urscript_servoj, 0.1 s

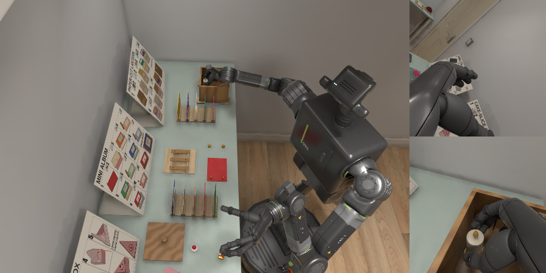R joints -37 38 53 98 13 -65 99, 173 -762 80, 46 -25 -85, -42 -90 3, 36, tips 15 21 125, 24 72 126, 6 72 126, -10 41 61, -22 40 55. L joints 46 16 -19 129 -14 -85 114, 535 189 496, 90 -43 0, -43 -90 -5, 96, tips 15 12 123, 21 -106 124, 4 -106 125, -13 -107 122, -28 -104 102. Torso joints 338. Base. Camera 746 507 1393, -25 -56 -79, -92 40 1
servoj([-0.6431, 0.6595, 0.9296, 1.7174, 0.2304, -1.1422, 1.7298]) # right
rq_move(158) # right
set_thumb([0.015, 0.021, 0.125]) # right
set_index([0.024, 0.072, 0.126]) # right
set_middle([0.006, 0.072, 0.126]) # right
set_ring([-0.010, 0.041, 0.061]) # right
set_little([-0.022, 0.040, 0.055]) # right
servoj([0.7986, 0.2756, -0.3328, 2.2444, -0.2479, -1.4838, 1.9890]) # left
rq_move(0) # left
set_thumb([0.015, 0.012, 0.123]) # left
set_index([0.021, -0.106, 0.124]) # left
set_middle([0.004, -0.106, 0.125]) # left
set_ring([-0.013, -0.107, 0.122]) # left
set_little([-0.028, -0.104, 0.102]) # left
set_torso([0.338])
set_base([0.000, 0.000, 0.0000])

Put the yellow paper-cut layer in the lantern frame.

servoj([-0.6525, 0.6675, 0.9562, 1.7423, 0.2495, -1.1727, 1.7171]) # right
set_index([0.024, 0.073, 0.126]) # right
set_middle([0.006, 0.071, 0.126]) # right
set_ring([-0.010, 0.041, 0.063]) # right
set_little([-0.021, 0.040, 0.056]) # right
set_base([0.000, 0.000, 0.0001])
